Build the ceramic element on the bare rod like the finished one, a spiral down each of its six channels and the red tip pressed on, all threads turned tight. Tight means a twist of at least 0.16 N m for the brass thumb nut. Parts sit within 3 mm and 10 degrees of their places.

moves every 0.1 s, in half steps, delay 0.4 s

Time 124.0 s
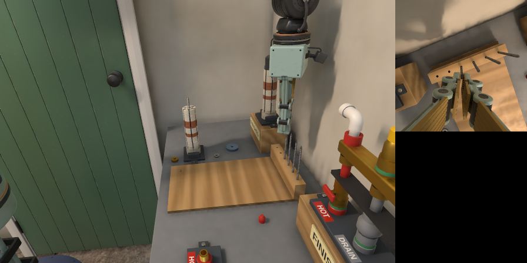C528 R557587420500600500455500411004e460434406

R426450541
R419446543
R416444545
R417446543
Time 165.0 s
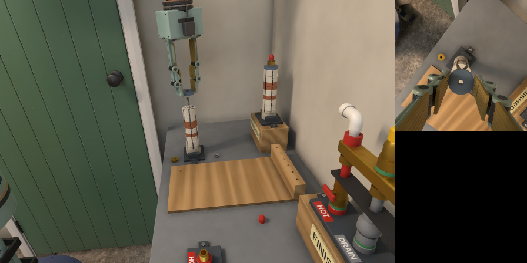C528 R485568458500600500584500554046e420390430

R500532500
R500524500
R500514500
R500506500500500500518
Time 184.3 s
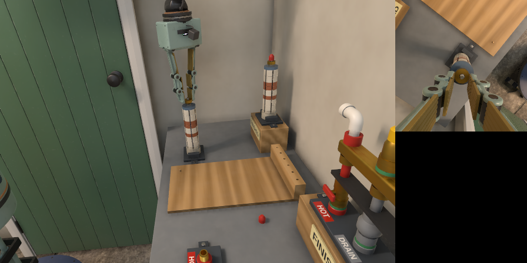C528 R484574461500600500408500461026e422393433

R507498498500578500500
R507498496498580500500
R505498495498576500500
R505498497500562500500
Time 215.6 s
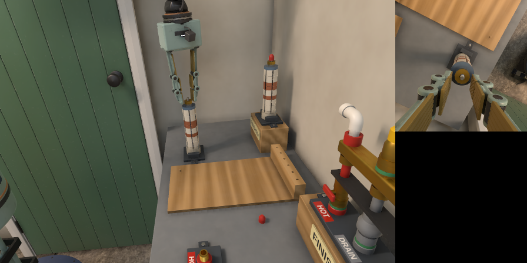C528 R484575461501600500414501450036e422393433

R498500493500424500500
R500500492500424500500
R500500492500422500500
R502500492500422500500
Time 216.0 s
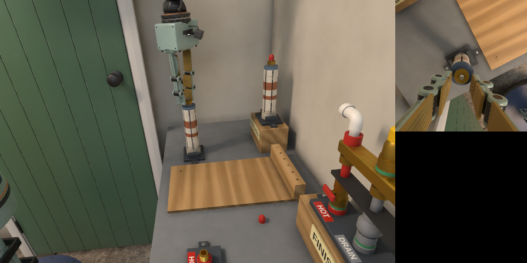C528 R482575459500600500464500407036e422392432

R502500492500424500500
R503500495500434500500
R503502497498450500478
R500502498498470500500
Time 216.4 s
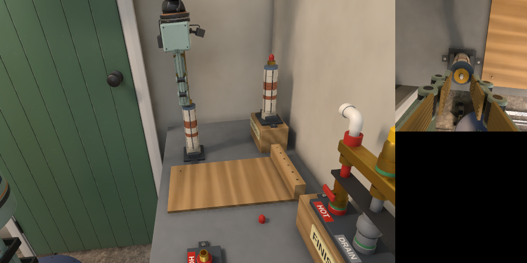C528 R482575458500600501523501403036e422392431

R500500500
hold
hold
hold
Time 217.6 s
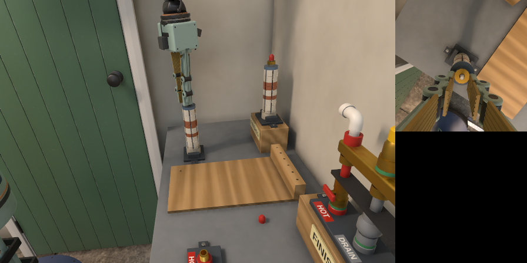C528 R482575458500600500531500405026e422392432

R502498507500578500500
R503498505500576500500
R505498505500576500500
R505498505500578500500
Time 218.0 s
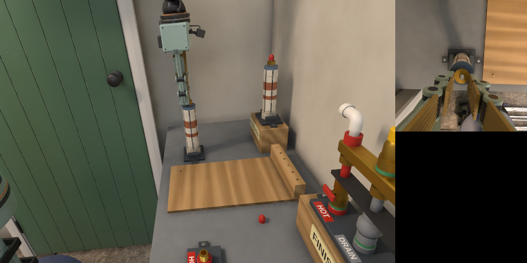C528 R482575459500600500479500402026e422392433

R505498503500578500500
R506498501500580500500
R508498502500580500500
R508498502500580500500
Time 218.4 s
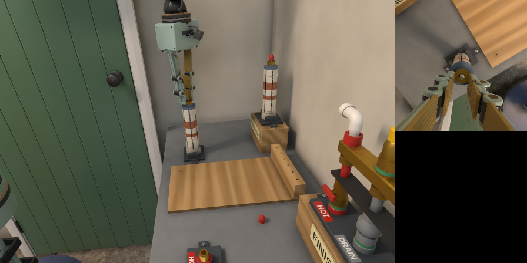C528 R483575460500600500428500431026e422393433

R508498500500582500500
R507498498500582500500
R507498498500580500500
R507498498500568500500
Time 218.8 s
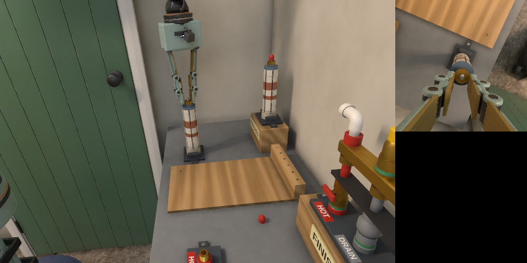C528 R485575461500600500400500493026e423394434

R505498497500552500500
R502498499500532500500
R500500498499514498500
hold
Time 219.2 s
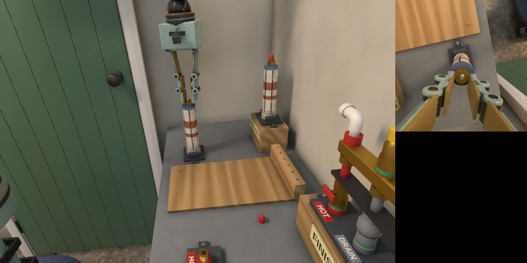C528 R486575461500600500409500541026e424394433

hold
R500500500500502500513
hold
hold
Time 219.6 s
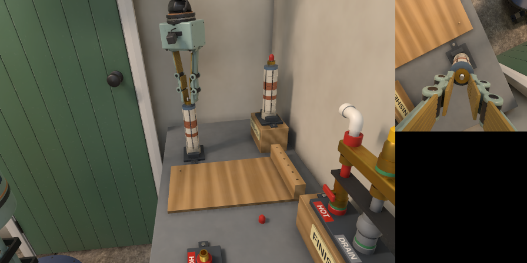C528 R486575461500600500415500553026e424394433

hold
R500496500
R497480495
R494462490
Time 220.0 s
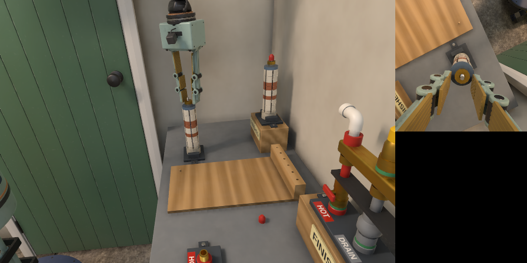C528 R486575461500600500415500553040e424394433

R485462469
R480478448500498500492
R497504429500488500500
R520528422500478502500
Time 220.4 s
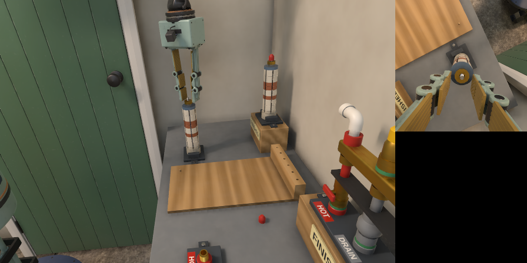C528 R485569459501600500415500553040e421391432

R539544419497474503500
R547548421498472501500
R548546424498472500500
R549548422499472498500
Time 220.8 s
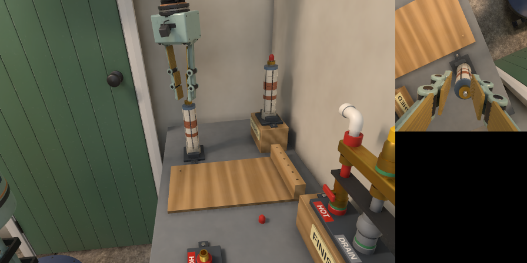C528 R485571446501600501411500546032e422389423

R549546422499472498500
R549546422499472498500
R548548424499472498500
R548546424497472497500
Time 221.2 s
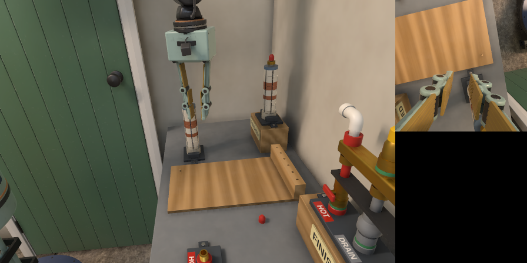C528 R496581428499600501403499525032e434398413

R549546422497472497500
R549548422499472498500
R549548422499470496500
R548546424497472495500
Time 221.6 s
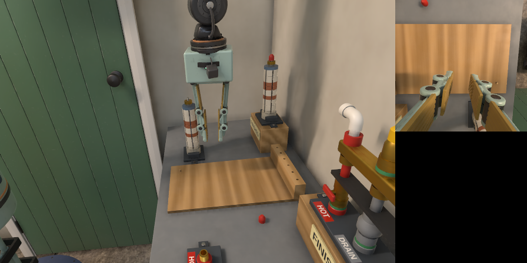C528 R506591411498600501400498503032e444408402

R548548424497472495500
R550548424499472498500
R548546424499472498500
R548546426497472495500
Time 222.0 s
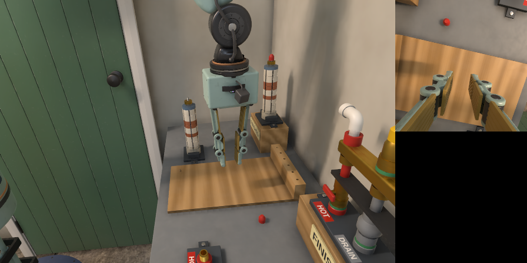C528 R518603392499600501402499479032e453419391

R539538438497478495500
R530528454499484496500
R516514477
R506502493497498497500
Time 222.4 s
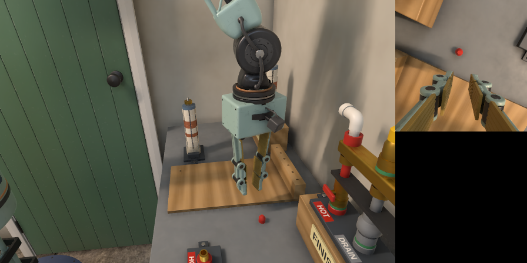C528 R528613375498600501409499458032e461432380

hold
hold
R500520502
R501538502
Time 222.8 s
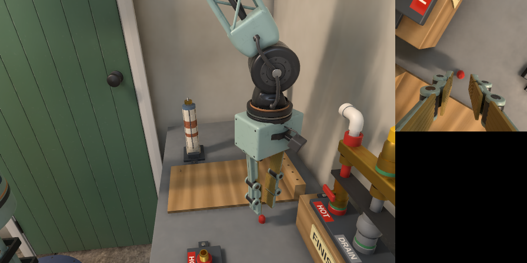C528 R531616371499600501411499454032e463436375

R501548502
R500542500
R500534500
R500526500500500498500
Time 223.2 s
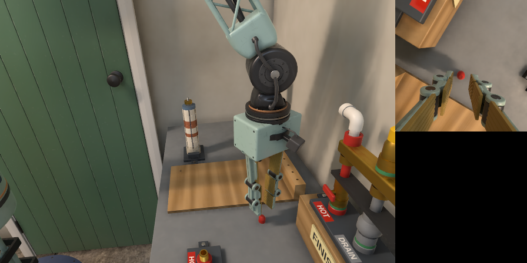C528 R532620371499600500411499454032e464439376

R500510500
hold
hold
R500500500500500500468
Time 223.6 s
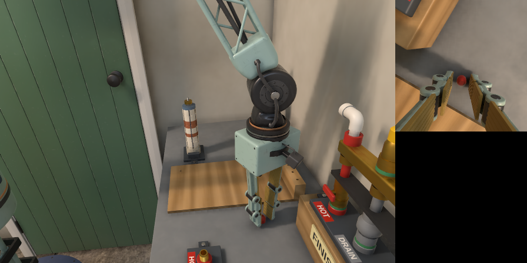C528 R532628371500600500411500454032e467445376

hold
hold
hold
hold
hold
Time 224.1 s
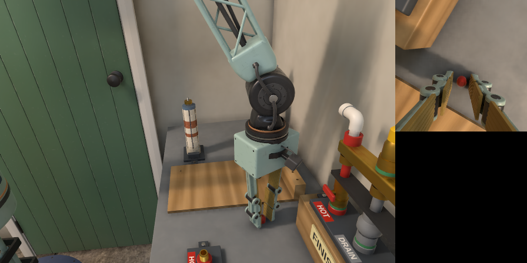C528 R532628371500600500411500454032e467445376

hold
hold
R497474505
R492448515
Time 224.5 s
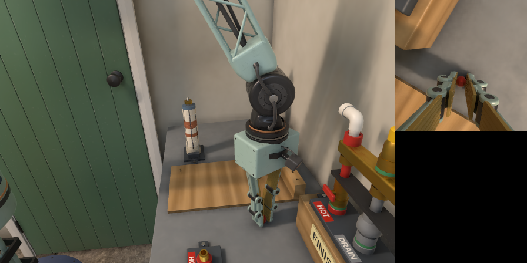C528 R532628371500600500411500454017e467445376

R478432540
R465438563
R460438576
R459436578
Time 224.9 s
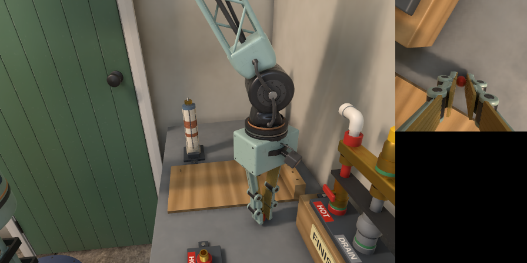C528 R531623373501600500411501454017e465440377

R459438580
R457438580
R457438580
R457438578
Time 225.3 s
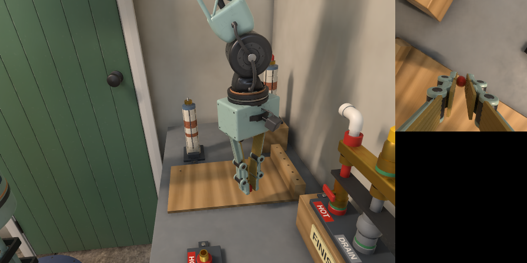C528 R523609388502600499411501454017e457425388

R459438578
R459438580
R457438580
R457438580
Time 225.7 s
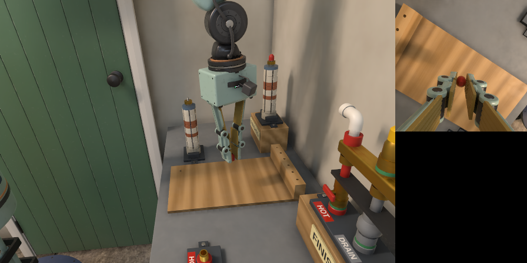C528 R513595405501600499411501454017e448412399

R459438580
R459438580
R456442582
R455450586
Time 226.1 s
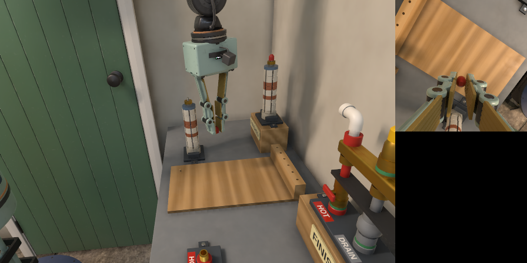C528 R504581423501600499411501454017e436400410

R455466590
R452482591
R460496576
R471504557
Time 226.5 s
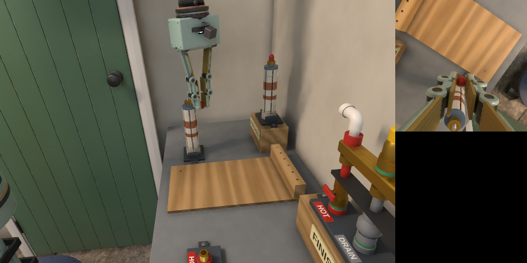C528 R494568441501600499411501454017e424390420

R484506529
hold
hold
hold
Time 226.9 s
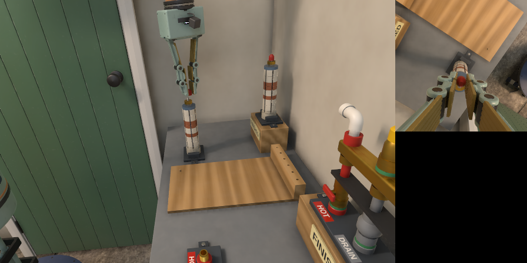C528 R486566457501600499411500454017e419388430

R501510502
R501522502
R500526500
R500520500
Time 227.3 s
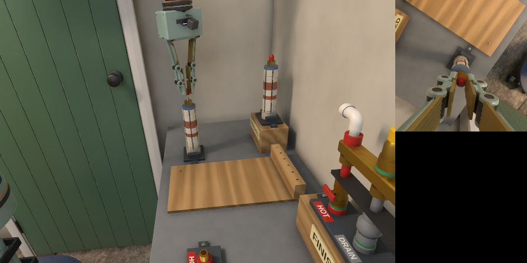C528 R485567458500600500411500454017e419389430

R500516500
R500518500
R500522500
R500530500
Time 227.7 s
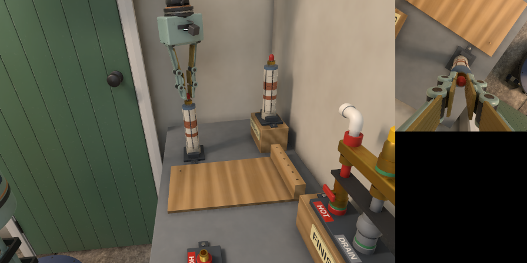C528 R485571458500600500411500454017e421391431

hold
hold
hold
R500522500
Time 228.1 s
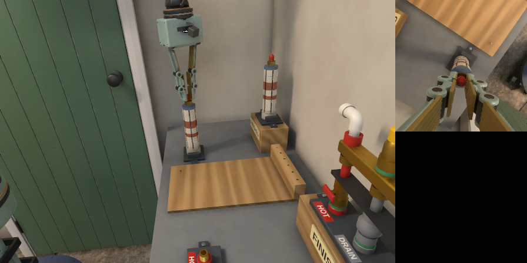C528 R485572458500600500411500454017e422392431

R500514500
R500506500
R500500500
R500498500
hold
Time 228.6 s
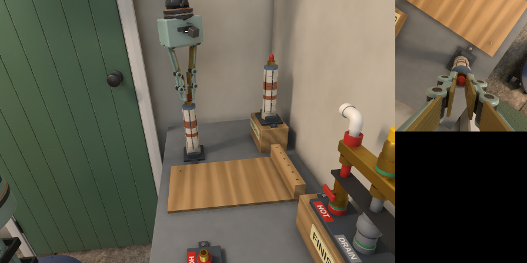C528 R485572458500600500411500454016e422392431

hold
R500500500
R500500500500500502523
R500502500
R500502500500500500500
R500500500
hold
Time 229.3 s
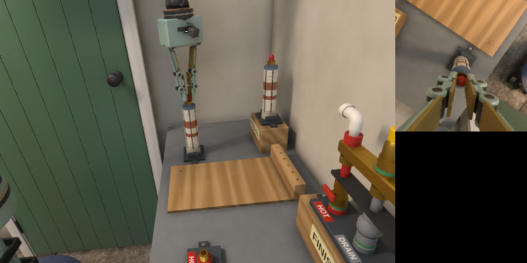C528 R485572458499600500411499453017e422392431

hold
R500498500
R500484500
R500466500
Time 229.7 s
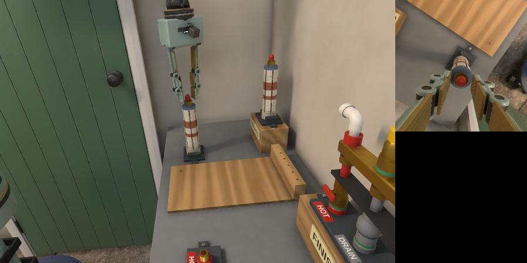C528 R485572458499600500412499453040e422392431

R500450500
R500438500
R500428500
R500424500
R500438500
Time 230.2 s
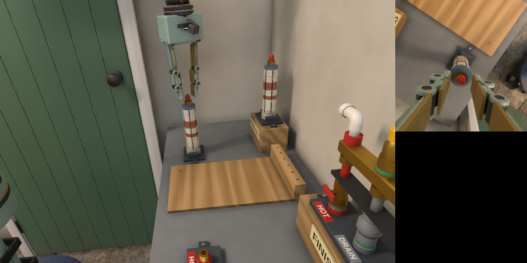C528 R485567458500600500412500453040e418388430

R502456500
R502480500
hold
hold
